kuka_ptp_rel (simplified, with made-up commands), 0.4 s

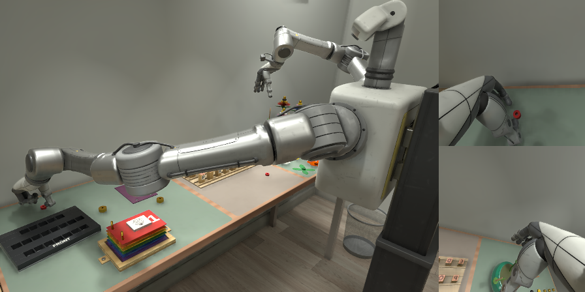R joints 86 77 -60 107 -109 94 -105, 602 -304 318, 1 0 -100, 87 -49 0, 104, tips 9 -10 133, 25 112 135, 7 113 135, -11 113 131. L joints 54 57 -57 47 72 -39 38, 804 599 21, 12 -21 -97, -87 -49 0, 18, tips 16 -26 122, 17 -75 123, 7 -47 80, -11 -43 71. Torso joints 677. Base. Camera -161 834 569, 62 -70 -36, -73 -68 5

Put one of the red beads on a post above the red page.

L: PTP_REL {A1 -0.12, A2 -1.24, A3 -0.38, A4 -1.00, A5 -0.99, A6 0.64, A7 0.42}
L: GRIP(11.4)
L: SET_thumb({thumb_x 0.0, thumb_y -0.2, thumb_z -0.5})
L: SET_index({index_x 0.2, index_y 2.7, index_z -0.5})
